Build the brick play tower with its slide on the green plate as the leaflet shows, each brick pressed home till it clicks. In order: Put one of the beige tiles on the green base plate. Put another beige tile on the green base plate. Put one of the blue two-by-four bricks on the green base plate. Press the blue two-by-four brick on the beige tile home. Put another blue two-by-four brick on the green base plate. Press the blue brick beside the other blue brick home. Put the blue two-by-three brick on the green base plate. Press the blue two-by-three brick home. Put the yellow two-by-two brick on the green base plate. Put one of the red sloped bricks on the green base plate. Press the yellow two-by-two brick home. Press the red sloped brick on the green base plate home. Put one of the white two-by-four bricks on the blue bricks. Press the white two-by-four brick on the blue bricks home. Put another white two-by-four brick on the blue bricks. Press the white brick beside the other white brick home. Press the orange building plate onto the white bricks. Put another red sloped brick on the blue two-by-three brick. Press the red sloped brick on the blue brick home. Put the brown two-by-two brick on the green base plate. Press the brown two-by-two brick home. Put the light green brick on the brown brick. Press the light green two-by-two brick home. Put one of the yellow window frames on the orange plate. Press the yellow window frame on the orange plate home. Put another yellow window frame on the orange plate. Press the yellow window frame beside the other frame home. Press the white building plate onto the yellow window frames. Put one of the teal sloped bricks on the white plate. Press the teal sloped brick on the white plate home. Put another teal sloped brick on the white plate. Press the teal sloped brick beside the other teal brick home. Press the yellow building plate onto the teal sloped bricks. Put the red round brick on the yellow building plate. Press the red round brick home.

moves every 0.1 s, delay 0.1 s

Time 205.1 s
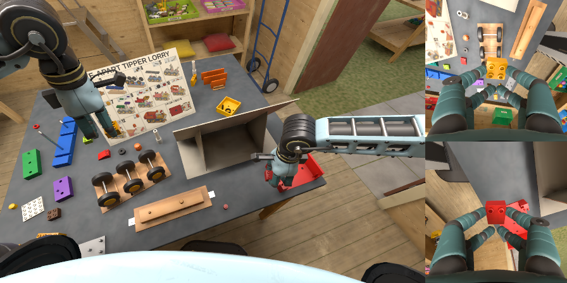C556 R553626308508600500514499599027t518478631i519521631m481509628r481490628e615545274 L433583315493600495556500417027t518522631i519479631m481492627r481508627e379546270 E504556

R539432495499535499500
R539432495499535499500t500507498i500489497m500501500r500499501 Li500515495m500501500r500499500
R537435496499534499500
R534440496499531500500m500502500
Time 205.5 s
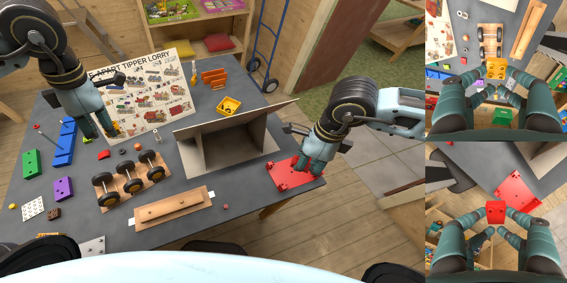C556 R566603307507600496552499586027t518478631i519521631m481509628r481490628e622541260 L433583315493600495556500417027t518522631i519479631m481492627r481509627e379546270 E504556

R529448496499525500500
R524457497499517499500t500506498
R517469497499509499500
R509482498t500507498i500488496m500499500r500501499 Li500513496m500499500r500501500
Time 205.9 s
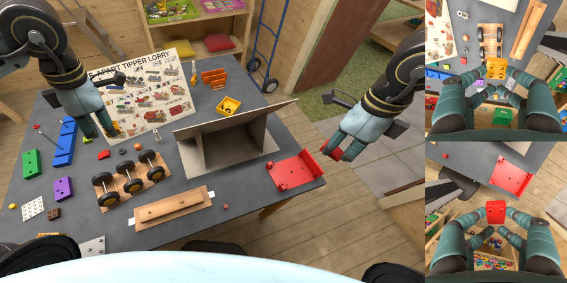C556 R575586306505600494573500568027t518478631i519521631m481511628r481489629e624540253 L433583315493600495556500417027t518522631i519479631m481492627r481508627e379546271 E504556

Rt500508498i500486495m500497499r500503499 Lt500492498
R501498499500501500500t500509498i500484495m500496499r500504499
Rr500503499
Ri500485495 Li500514495
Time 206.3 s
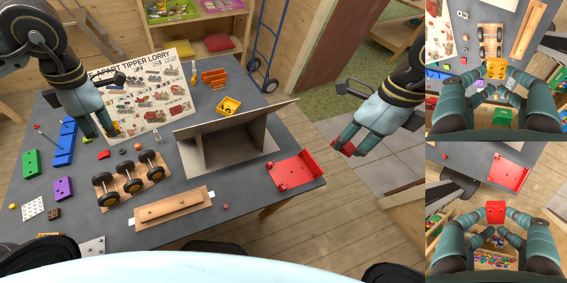C556 R577583306505600494574500567026t518478631i519521631m481508628r481492628e624540253 L433583315493600495556500417027t518522631i519479631m481492627r481509627e379546270 E504556

Rt500508498i500488496m500501500r500499500 Lm500501500r500499500
Rt500507498i500489497m500503501r500497501 Lt500491498i500515495 B498502499
Rt500506498i500490497m500504501r500496501 B494505496
Ri500491497 B490508494
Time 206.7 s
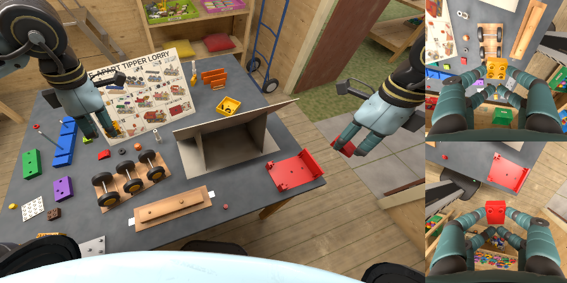C556 R577584306505600494575500567027t518478631i519521631m481509628r481491628e624540251 L433583315492600495556500417027t518522631i519479631m481492627r481508627e378546270 E504556

Ri500490497 Lt500492498i500513496 B486511491
Rt500509498i500487496m500498499r500502499 Li500512496m500498501r500501501 B482515489
Rt500511497i500483494m500494498r500506498 Lt500493498r500502501 B478519486
Ri500481493m500493497r500507497 Li500511497m500497501r500503501 B475522484
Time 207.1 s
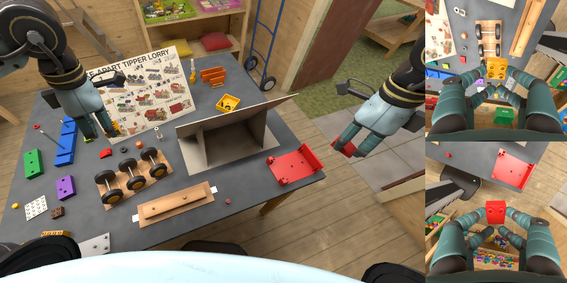C556 R577583305505600494575500567026t518478631i519521631m481510628r481489628e623540250 L433583315492600495556500417027t518522631i519479631m481492628r481509628e378546269 E504556

Ri500482494m500495498r500505498 Lt500494498i500510497 B471524481
R498499499t500510498i500484495m500499500r500501500 B468527479
Rt500509498i500486496m500501501r500499501 Li500511497 B465530477
Rt500508498i500487496m500502501r500498501 Lt500491498i500514496m500502499r500497499 B462533475
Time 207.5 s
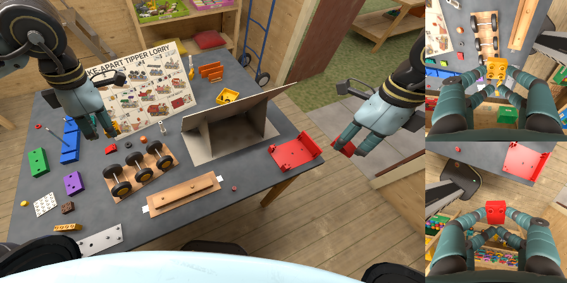C556 R577583306505600494575500567026t518478631i519521631m481507627r481493627e623540249 L433583315493600495556500417027t518522631i519479631m481490628r481511628e377546269 E504556

Rt500507498i500488496m500503501r500497501 Lt500490497i500516494m500505498r500495498 B458536473
Rt500505498i500491497m500505501r500495501 Lt500489497i500517494r500495498 B456539472
Rt500504499i500492498m500505502r500495502 Lt500490498i500516495 B454540470
Rm500504502r500496502 Lt500491498i500515495m500501500r500499500 B452542469
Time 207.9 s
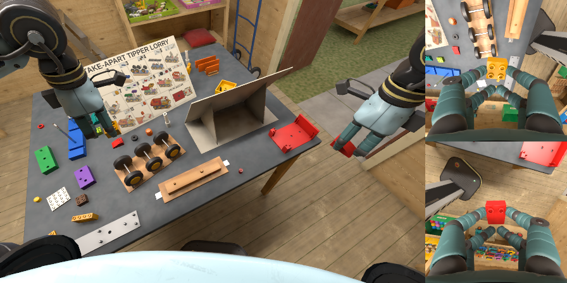C556 R577583306505600494575500567027t518478631i519521631m481510628r481489628e622540249 L433583315492600495556500417026t518522631i519479631m481493627r481507627e377546269 E504556

Rt500507498i500488496m500499500r500501500 Li500514495m500499500r500501500 B449544467
Rt500510497i500485495m500494498r500506498 Lt500493498i500512496m500498501r500502501 B448546466
Lt500494498i500511497m500496501r500504501 B446547465
Rt500509498m500497499r500503499 Li500510497 B445548464
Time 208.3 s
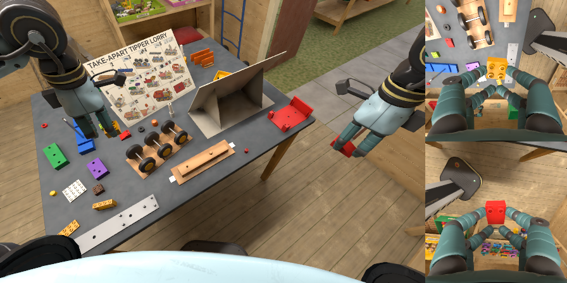C556 R577583306505600494575500567026t518478631i519521631m481510628r481490628e622540248 L433583315492600495556500417027t518522631i519479631m481492627r481508627e377546269 E504556

Rt500508498i500487496 Li500509497m500497501r500503501 B444549464
Rt500507498i500488496m500502500r500498500 Lt500492498i500512496m500501500r500499500 B444550464
Rt500506499i500489497m500503501r500497501 Lt500490497i500516494m500505498r500495498 B444550463
Rt500505499i500490497m500504501r500496501 Lt500489497i500518494m500507498r500493498 B444550463
